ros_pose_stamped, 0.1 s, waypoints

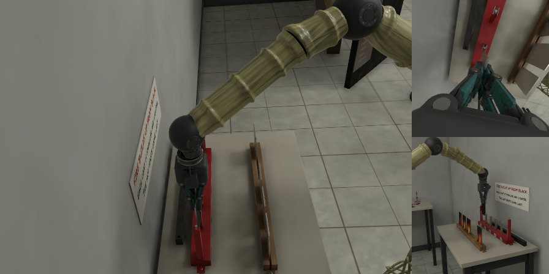R 839 162 214, -1 1 -100, -97 -24 0, 3. Base. Camera 578 829 1009, 24 -74 -63, -96 -25 -7
pose: {position: {x: 0.8393, y: 0.1616, z: 0.2139}, orientation: {x: -0.787, y: 0.616, z: 0.006, w: 0.002}}
gripper: {position: 0.0031}
base: {forward: 0.0000, left: 0.0000, turn_left: 0.000}

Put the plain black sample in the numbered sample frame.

pose: {position: {x: 0.8400, y: 0.1619, z: 0.1657}, orientation: {x: -0.787, y: 0.616, z: 0.005, w: 0.002}}
gripper: {position: 0.0000}
base: {forward: 0.0003, left: 0.0000, turn_left: -0.001}
